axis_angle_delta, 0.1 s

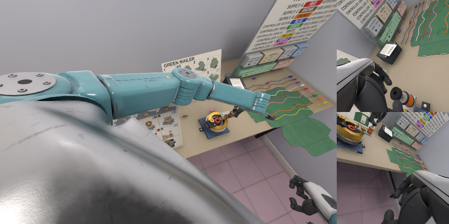R 340 -329 162, 0 0 -100, 98 20 0, 16, tips 16 25 107, 17 69 107, 6 43 74. L 576 -32 153, 0 0 -100, -96 -30 0, 22, tips 16 -21 107, 17 -73 108, 6 -43 74. Base. Head 39 58. Camera 86 43 673, 41 33 -85, 63 -78 0

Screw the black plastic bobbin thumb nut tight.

right position: 0.0 0.0 0.0; gripper: 1.6; index: 0.1 -0.1 0.0; middle: 0.0 0.0 0.0
left position: -0.1 0.4 1.8; rotation: -0.03 0.18 -0.98 0.5; gripper: 2.8; thumb: -0.1 0.3 0.0; index: -0.1 -0.3 0.0; middle: 0.0 0.0 0.0
base: 0.0 0.0 0.0
